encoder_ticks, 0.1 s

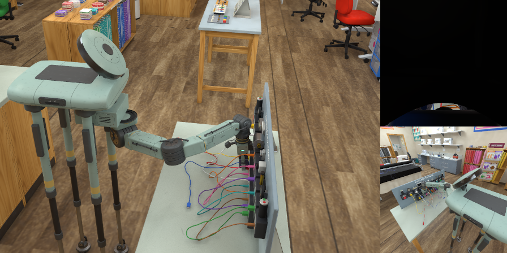R joints 43 102 -84 86 96 -91 43, 819 7 84, 14 0 -99, 0 -100 0, 11. Torso joints 583. Base. Camera 730 -1613 1259, -10 85 -52, 99 13 3
2542,3208,1089,3028,3143,1016,2542,11,583,0,0,2048

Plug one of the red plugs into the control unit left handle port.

2533,3205,1086,3010,3129,1028,2534,0,583,0,0,2048
